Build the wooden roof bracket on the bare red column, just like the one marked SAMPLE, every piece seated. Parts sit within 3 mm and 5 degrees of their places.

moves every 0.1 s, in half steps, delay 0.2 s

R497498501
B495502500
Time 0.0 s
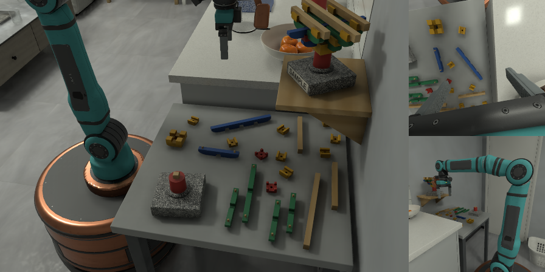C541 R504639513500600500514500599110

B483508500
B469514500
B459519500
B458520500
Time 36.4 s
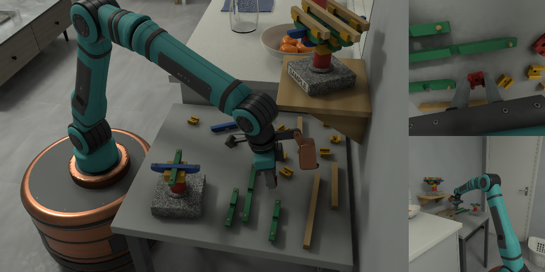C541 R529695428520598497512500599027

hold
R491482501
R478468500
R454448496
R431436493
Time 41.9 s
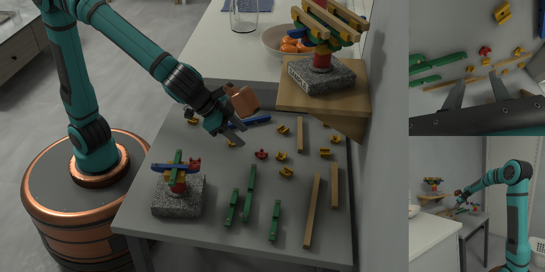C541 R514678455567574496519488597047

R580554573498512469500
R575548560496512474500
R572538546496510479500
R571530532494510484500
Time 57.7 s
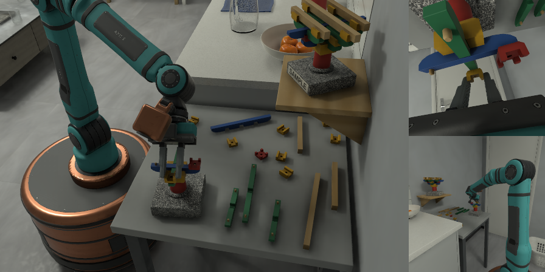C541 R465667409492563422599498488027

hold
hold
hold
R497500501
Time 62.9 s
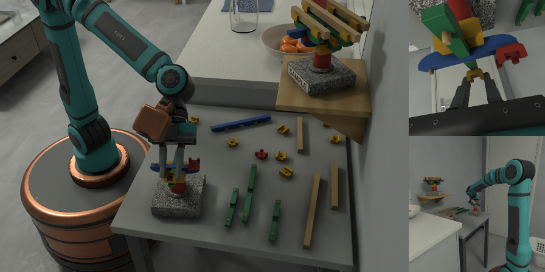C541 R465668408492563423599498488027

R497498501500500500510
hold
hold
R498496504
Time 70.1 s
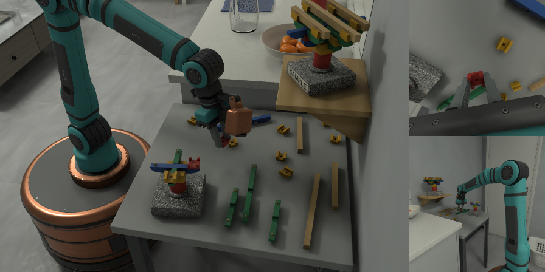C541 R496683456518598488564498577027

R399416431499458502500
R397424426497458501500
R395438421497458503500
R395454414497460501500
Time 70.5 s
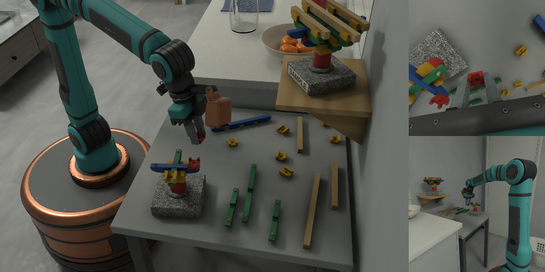C541 R479669445520598492544499590027

R398470413499460502500
R409484422499466502500
R425496436499472502500
R449510457499482502500
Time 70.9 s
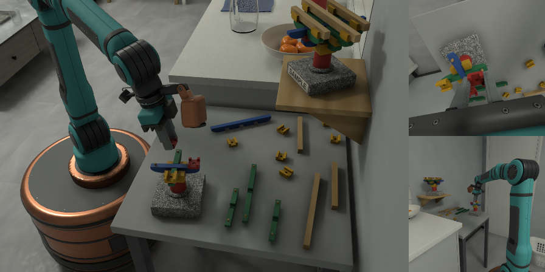C541 R463662432521598496522499598027

R471518477
R486516492
R494508498500498500500
R496502500
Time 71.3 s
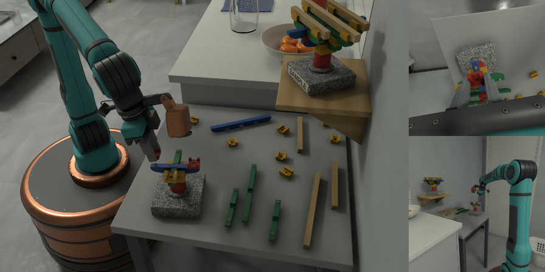C541 R455664424521598498512500599027

hold
hold
hold
R500510504
R500520506498500499500
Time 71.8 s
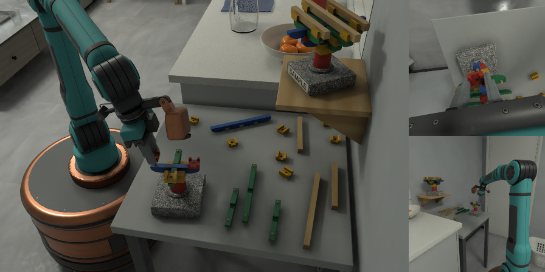C541 R454665424521598498511499599027

R499526508
R498520506
R498514504
R499510502
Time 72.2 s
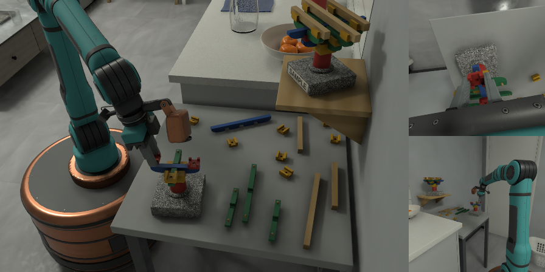C541 R454668425521598498511500599027

R499508502
hold
hold
hold
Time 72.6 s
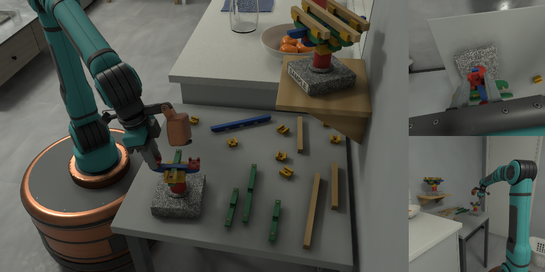C541 R454670425521598498511500599027

hold
R497498501500500500510
hold
hold
hold
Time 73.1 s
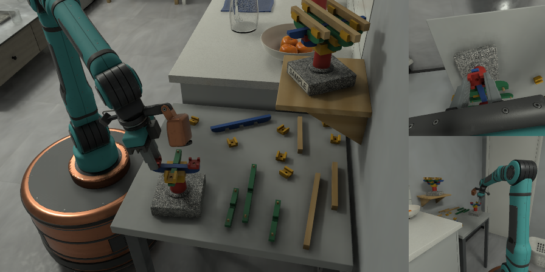C541 R454670425521598498511500599037

R499488502
R499470502
R506458507499498497500
R518454514500494496500
R540466530499488491500
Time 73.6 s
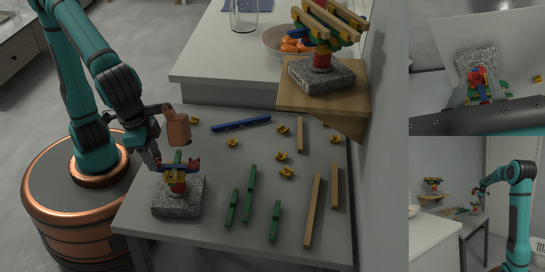C541 R454669425521598498511500599037

R568484550497478486500
R590506569498472480500
R602528582499466478500
R607544586501464477500
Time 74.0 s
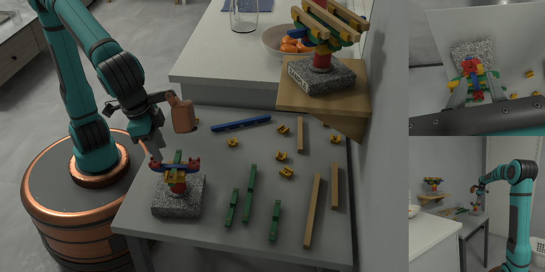C541 R462664429526597499503501600037

R608556589502462475500
R608562589505462474503
R605564590505462474500
R605564590506464474500
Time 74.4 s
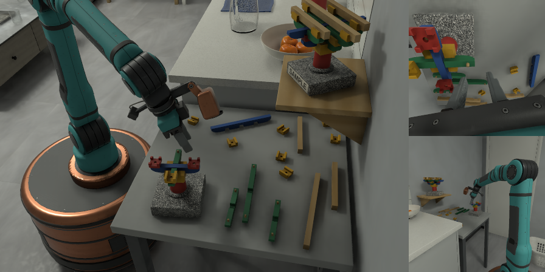C541 R477670441536593504486501599037

R605564590508464475500
R605566590510464476500
R608566589510464476500
R607564586511464479500
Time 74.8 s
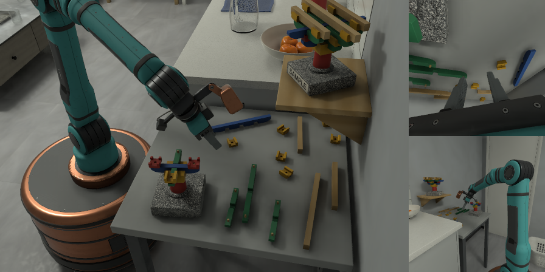C541 R494680455546587515466502594040

R606564584510466481500
R608558578511468483500
R611548571512472488500
R609536561510476491500
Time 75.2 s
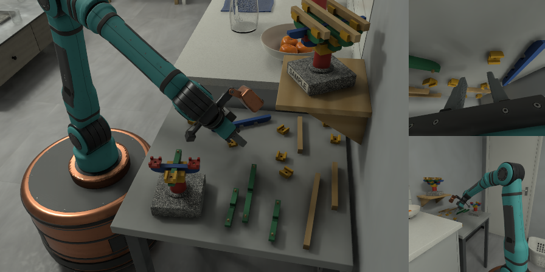C541 R514692470552580531446502584040

R602526552508482497500
R584516542505488498500
R564512534
R542508524
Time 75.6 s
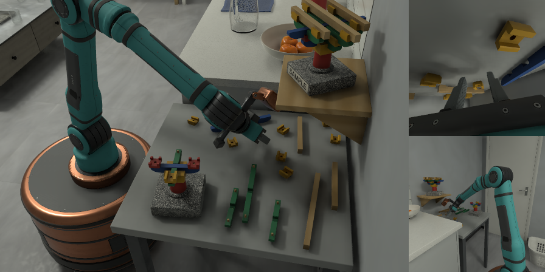C541 R530698478551576541437501577040

R522504516
hold
hold
hold
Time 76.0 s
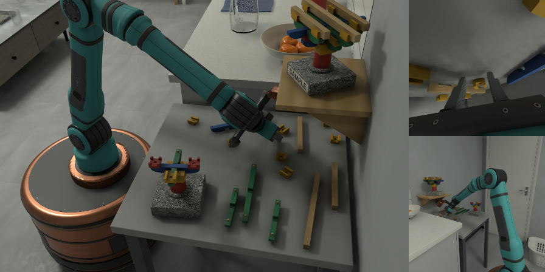C541 R539700483550575543435500576040

R509498510
R520498519
R529498530
R532498531
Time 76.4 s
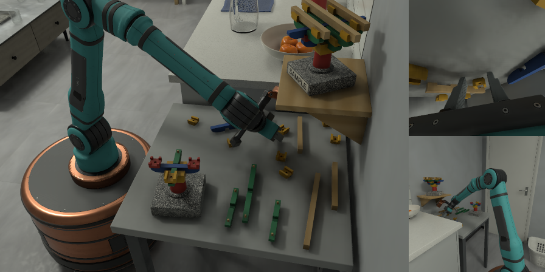C541 R539700483550575543435500576040

R529498530
R524498525
R518498519
R512496514
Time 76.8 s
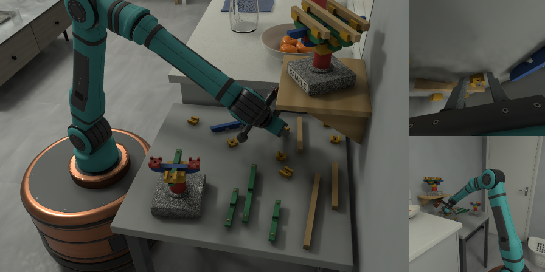C541 R545701488550575543435500576040

hold
hold
hold
R499498502500498500460
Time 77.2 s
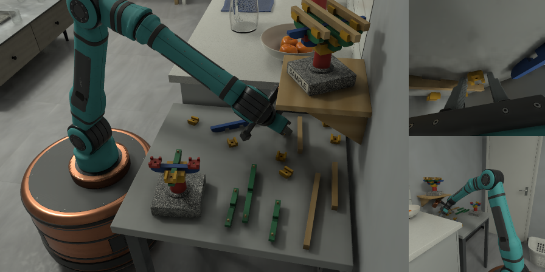C541 R547701490550575543435500576040

hold
hold
hold
R497496501
